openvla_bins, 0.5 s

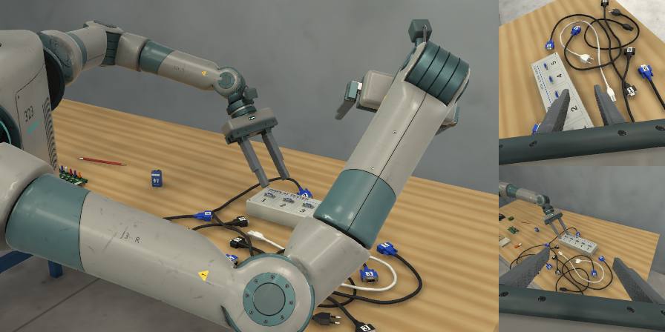R 215 -73 1090, -5 15 99, 97 23 1, 128. L 60 29 1614, 42 90 -14, -80 29 -52, 50. Camera 780, -2 -92 -39

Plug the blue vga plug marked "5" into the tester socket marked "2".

128 128 128 128 128 128 255 84 171 71 101 124 107 100
